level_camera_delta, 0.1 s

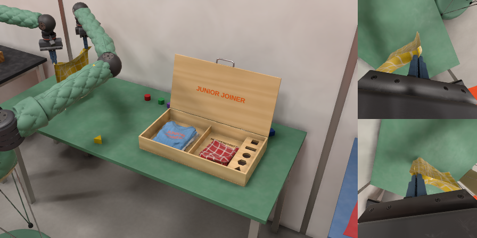R -537 835 1982, 0 100 0, 22 0 -98, 2. L -664 836 1782, 0 100 0, -98 0 -22, 2. Base. Camera 1172, 0 56 83, 100 0 0

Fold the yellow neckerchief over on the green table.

R500500500500500500502 L500500500500500500502 B500500500
